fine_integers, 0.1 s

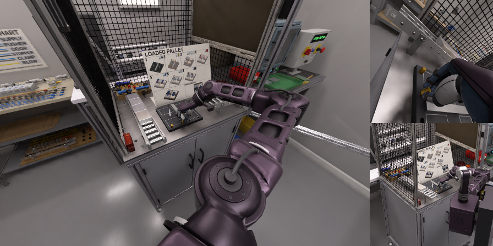R 329 -468 41, 15 11 -98, 82 54 19, 4, tips 12 30 105, 20 47 106, 5 47 105, -8 36 47, -19 35 43. Base. Head -60 43. Camera 91 -76 450, 36 -63 -68, -87 -50 0
32929,-46765,4074,14398,26890,2628,438,1212,2991,10462,2032,4665,10566,467,4713,10538,-844,3632,4695,-1871,3459,4259,0,0,0,-10503,7506

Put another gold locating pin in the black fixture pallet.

32927,-46743,3733,14391,26892,2626,0,1415,3955,10169,1876,4041,10344,463,4502,10459,-848,3640,4668,-1849,3462,4264,7,0,0,-10499,7506
